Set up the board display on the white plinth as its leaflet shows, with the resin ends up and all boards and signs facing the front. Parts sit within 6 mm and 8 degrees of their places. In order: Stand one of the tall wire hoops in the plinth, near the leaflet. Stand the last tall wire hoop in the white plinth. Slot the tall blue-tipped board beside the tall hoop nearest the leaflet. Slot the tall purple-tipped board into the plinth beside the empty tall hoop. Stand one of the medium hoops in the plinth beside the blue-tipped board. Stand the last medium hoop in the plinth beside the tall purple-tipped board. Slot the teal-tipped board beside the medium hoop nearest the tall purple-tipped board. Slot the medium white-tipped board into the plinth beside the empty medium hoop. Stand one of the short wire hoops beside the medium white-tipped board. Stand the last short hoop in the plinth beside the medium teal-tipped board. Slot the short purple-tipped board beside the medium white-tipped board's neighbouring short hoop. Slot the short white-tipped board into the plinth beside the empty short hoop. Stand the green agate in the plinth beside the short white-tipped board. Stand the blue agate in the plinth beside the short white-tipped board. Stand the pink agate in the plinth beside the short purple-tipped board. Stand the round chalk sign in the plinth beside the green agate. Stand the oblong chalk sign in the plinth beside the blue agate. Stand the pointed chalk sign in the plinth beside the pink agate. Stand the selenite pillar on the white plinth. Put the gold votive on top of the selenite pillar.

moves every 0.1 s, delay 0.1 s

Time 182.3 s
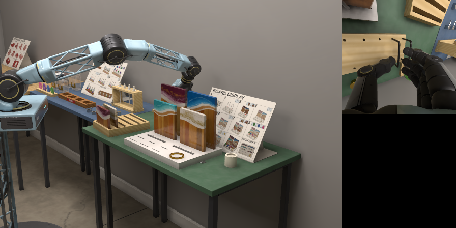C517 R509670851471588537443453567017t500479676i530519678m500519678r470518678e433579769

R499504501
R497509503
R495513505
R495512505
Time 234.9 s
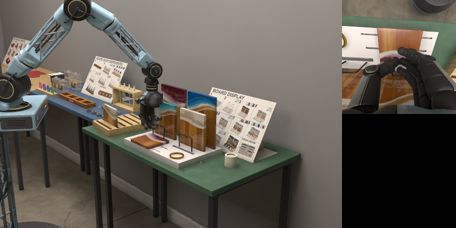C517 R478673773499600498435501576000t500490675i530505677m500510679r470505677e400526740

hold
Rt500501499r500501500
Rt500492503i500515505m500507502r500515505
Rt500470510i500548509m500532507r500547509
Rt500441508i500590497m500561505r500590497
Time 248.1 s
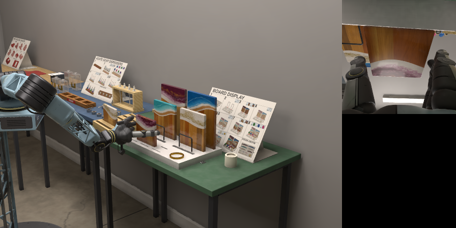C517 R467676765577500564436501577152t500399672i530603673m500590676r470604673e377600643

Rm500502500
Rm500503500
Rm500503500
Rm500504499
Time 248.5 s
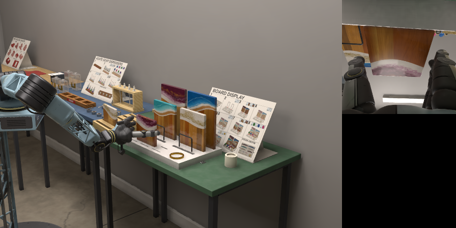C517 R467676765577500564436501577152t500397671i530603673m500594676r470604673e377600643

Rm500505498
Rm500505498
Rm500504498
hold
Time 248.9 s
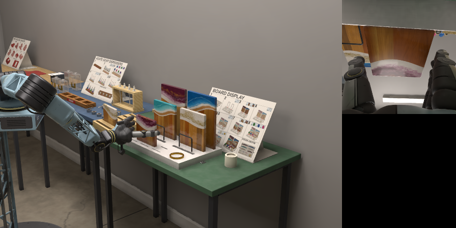C517 R467676765577500564436501577152t500397671i530603673m500599674r470604673e377600643

hold
hold
R500490500498500503500
R500480500496500505500e496461506
R500470501494500507500e486453503
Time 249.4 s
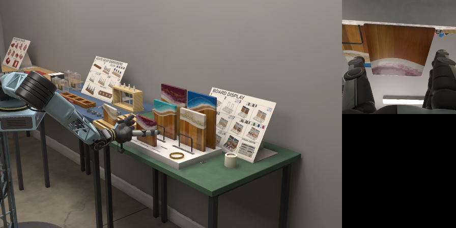C517 R468673765576503564436501576152t500397670i530603673m500600673r470604673e377597643

R500466500492500509500e476455500
R500463500491500510500e473452502
R499465500491500510500e475449507
R500468501492500510500e479446514
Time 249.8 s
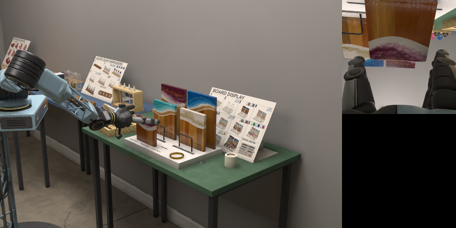C517 R468660765575520563436501577152t500397670i530603674m500600673r470604673e369578644

R500471500492500510500e482444520
R500475500491500510500e485446524
R500480501491499510500e488446529
R501485501492499509500e492450532
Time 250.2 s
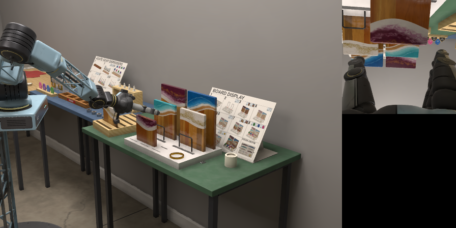C517 R467649765571538559436501577152t500397670i530603674m500600673r470604673e361555652

R501490501493500508500e494458532
R501494500494501507500e497469525
R500497500496500505500e499480518
hold
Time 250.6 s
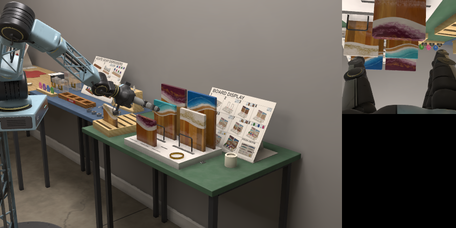C517 R467645766566551555436501577152t500397670i530603674m500600673r470604673e358538664

R500500500499500501500
hold
hold
hold
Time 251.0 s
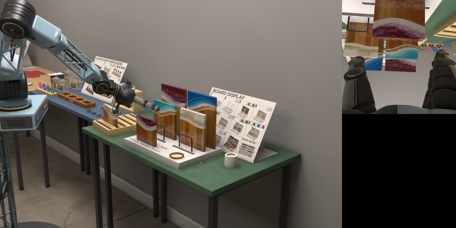C517 R467645766565553555436500576152t500397670i530603674m500600673r470604673e358535667

Rt500502501m500499501r500498501
Rt500505503i500498501m500496503r500494503
Rt500508504i500492503m500492504r500493503
Rt500508504i500495502m500491504r500492503
Rt500506503i500499499r500493502
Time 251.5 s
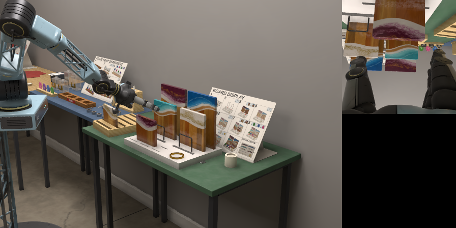C517 R467645766565553555436500576152t500403673i530594678m500595676r470597676e358535667

Ri500501499r500495502
Ri500501498
Ri500503497
Rt500502500i500501497m500498500r500497500
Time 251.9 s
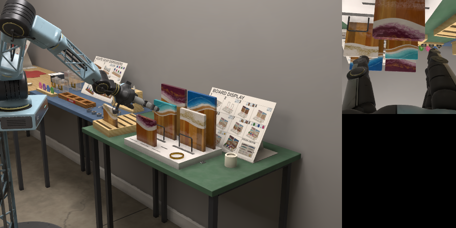C517 R467645766565553555436500576152t500407676i530587682m500591678r470591678e358535667

R500500500499500501500t500505500i500499496m500494500r500494500
R500500500497500503500t500508500i500494497m500492500r500492500
R501500500495500505500t500510500i500493498m500490500r500491500
R501499501494500507500t500511500i500492499m500490500r500490500
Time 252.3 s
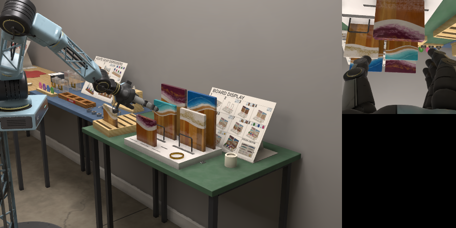C517 R467645766564556553436501576146t500414676i530582679m500583678r470583679e358532669

R501499501494500508500t500509500i500491500m500490500r500490500
R500499501493501509500t500507499i500491499m500490499r500490499
R501499501494503509500t500506499i500490499m500490499r500490499
R501499501496506509500t500506500i500490500m500489500r500490500
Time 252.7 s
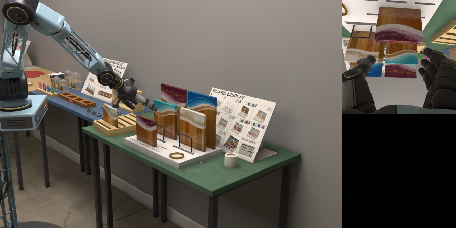C517 R468645766557567547436500577122t500425676i530570678m500570678r470570678e359523680

R500499500497508509500t500507500i500490500m500489500r500490500
R500499500498508509500t500508500i500489500m500489500r500489500
R500499501498508509500t500509500i500488500m500489500r500488500
R501500500499509509500t500510500i500488500m500489500r500488500
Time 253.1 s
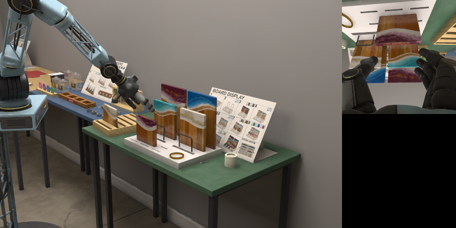C517 R468645766552576539445495583101t500432676i530557678m500556678r470557678e359514694

R501499501499509509500t500510500i500489500m500489500r500489500
R500499501499509508500t500510500i500489500m500488500r500489500
R500499501499509508500t500510500i500489500m500488500r500489500
R500500501500509508500t500510500i500488500m500488500r500488500
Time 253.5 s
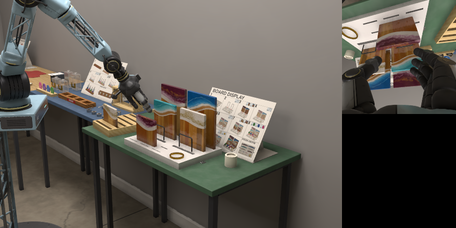C517 R468645766548582532458489590076t500443676i530544678m500543678r470543678e360509706

R501500500501509508500t500510500i500488500m500489500r500488500
R501501499501509508500t500511500i500488500m500489500r500488500
R500500500501509507500t500511500i500488500m500489500r500489500
R501500501501510506500t500512500i500495500m500496500r500495500
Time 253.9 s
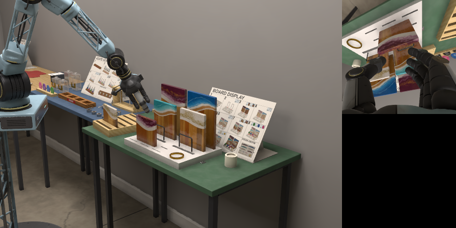C517 R468645766542586528471483594051t500455676i530529678m500529678r470529678e361506715

R500501501502510506500t500512500i500495500m500495500r500495500
R500501501502510506500t500513500
R501501500502511506500t500512500r500498500
R501501500502511505500t500505498i500496499m500497499r500497499
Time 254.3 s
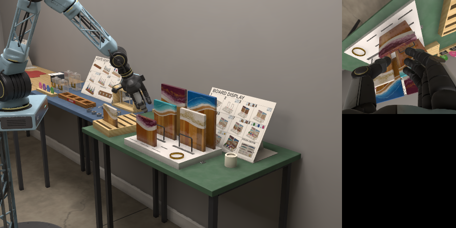C517 R468646766538589525487479597031t500469676i530523678m500523678r470523678e362505721

R500502500502510505500t500501500i500499500m500500501r500499500
R500502500502510505500t500503500m500500501r500501500
R501501501502511505500t500506499i500498500m500499500r500498500
R501501501502511505500t500501500i500501500m500500499r500501500
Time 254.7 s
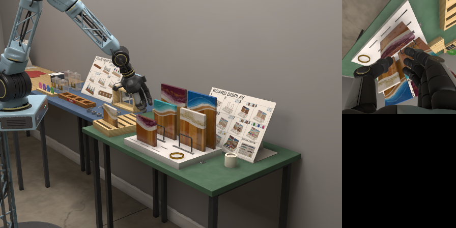C517 R468647766535591522504475597026t500473676i530522678m500522679r470522678e363504726

R501502500502511505500t500501500i500501500r500501500e503499514
R501503499502511505500m500501500
R501503501502510505500
R501503500502510505500
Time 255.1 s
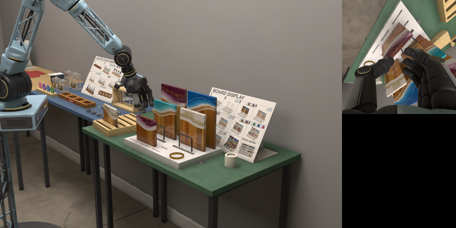C517 R469647766532593520521472594024t500475676i530522678m500522678r470523678e365504731

R501503500502511505500
R501503501502511504500
R501503501502511505500
R501503500502510505500
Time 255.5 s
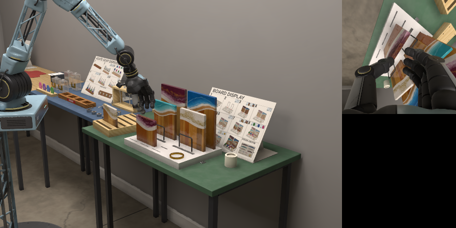C517 R469649767529594519537471588024t500475676i530522678m500522678r470523678e367505734

R501504500502510505500
R501504500502511505500
R502504500502511505500
R502505501502510505500
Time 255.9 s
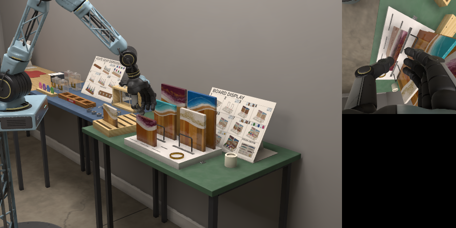C517 R469650766524595518553472580024t500475676i530522678m500522678r470523678e370506736

R501505501502510505500
R501505500502510504500
R501504500502510504500
R501504500502509504500
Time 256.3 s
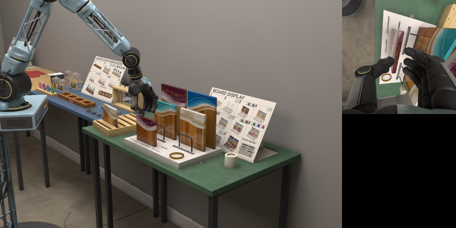C517 R470653767521596517566473570024t500475676i530522678m500522678r470523678e373507738

R502504501502506503500
R501503500501505502500
R501502500501504501500
R500501501501503501500
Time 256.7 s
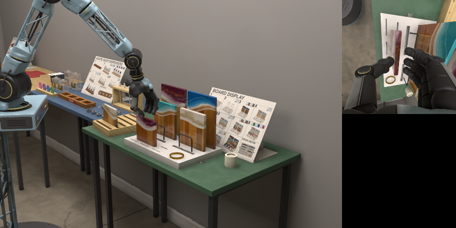C517 R470654767518597518573475563024t500475676i530522678m500522678r470523678e375508739

R500501500
hold
hold
hold
R500508500
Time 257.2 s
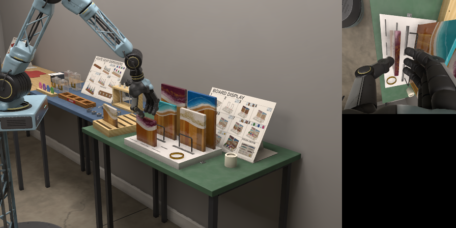C517 R470654767518597518574475562024t500475676i530522678m500522678r470523678e376508739

R499516500500500501500
R500520501
R500518501
R499513500
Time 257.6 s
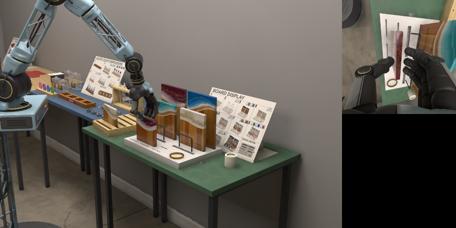C517 R470660767517597518575475562024t500475676i530522678m500522678r470523678e379511738

R500508499
hold
hold
hold
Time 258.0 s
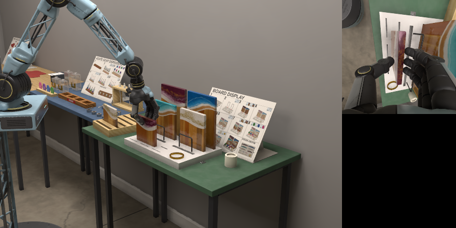C517 R470664767517597518575475562024t500475676i530522678m500522678r470523678e382512738

R500500500t500501500i500498500m500499500r500499500
R500501500t500504500i500495500m500496500r500495500
hold
Rt500504500i500495500m500496500r500495500
R500500500t500504500i500495500m500496500r500495500
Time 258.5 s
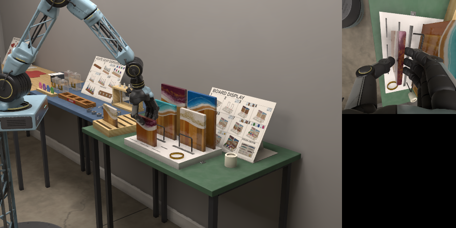C517 R470664767517597518575475562019t500478676i530519678m500520678r470519678e382512738

Rt500504500i500495500m500496500r500495500
Rt500499500i500499500m500496500r500495500
Rm500495500r500500499
Rt500505499i500496499m500499500r500498499
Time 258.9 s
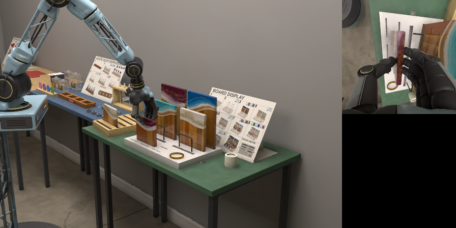C517 R470664767517597518575475562013t500480676i530516679m500516678r470515679e382512738

Rt500514495i500492497m500496498r500494498
Rt500521492i500489496m500493497r500490497
Rt500521491i500488495m500491496r500489496
Rm500490496
